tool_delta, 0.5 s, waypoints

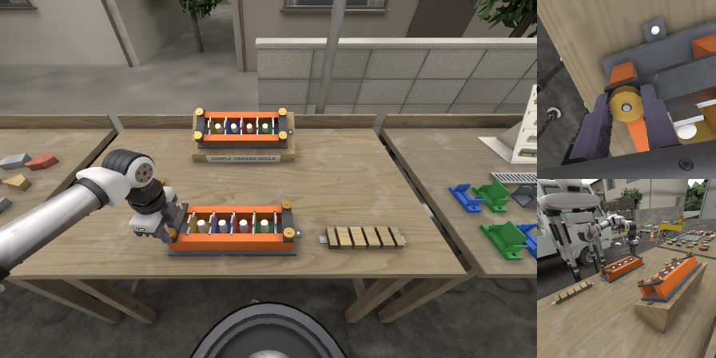R -257 486 288, 0 100 -1, 10 1 99, 27. Base. Head 0 45. Camera 573, 0 71 71, 100 0 0

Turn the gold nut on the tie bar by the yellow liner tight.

R500501501500501585488 B500500500
